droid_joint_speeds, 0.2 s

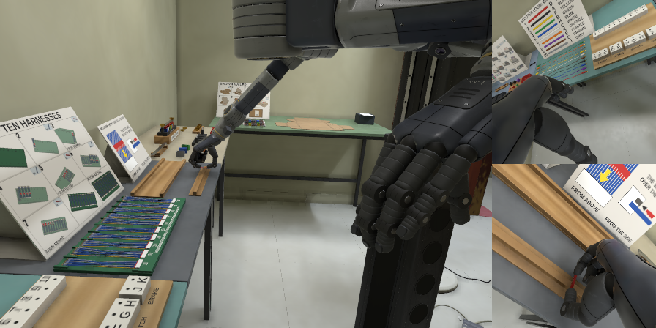R joints 102 81 -139 70 -16 12 102, 291 -606 18, 0 0 -100, 96 -26 0, 12, tips 17 26 107, 18 64 108, 7 43 72, -10 40 65, -21 39 58. L joints -5 85 90 131 -55 -113 -118, 302 380 275, 0 0 -100, -100 0 0, 96, tips 15 12 123, 21 -106 124, 4 -106 125, -13 -107 122, -28 -104 102. Torso joints 652. Base. Camera 559 603 411, -33 -90 -28, -94 33 4

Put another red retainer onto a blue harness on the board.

[-0.13, -0.01, 0.05, 0.10, -0.15, 0.20, -0.26, 0.88, 0.000, 0.000, 0.000, 0.000, 0.000, 0.000, 0.000, 0.000, 0.000, 0.000, 0.000, 0.000, 0.000, 0.000, 0.000, 0.00, 0.00, 0.00, 0.00, 0.00, 0.00, 0.00, 0.00, 0.000, 0.000, 0.000, 0.000, 0.000, 0.000, 0.000, 0.000, 0.000, 0.000, 0.000, 0.000, 0.000, 0.000, 0.000, 0.000, 0.000, 0.000, 0.00]
